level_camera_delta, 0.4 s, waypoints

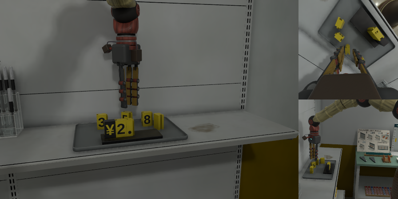R -71 162 761, 0 100 2, -49 1 -87, 32. Base. Camera 255, 0 21 98, 100 1 0

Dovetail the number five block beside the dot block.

R501536503501500500500
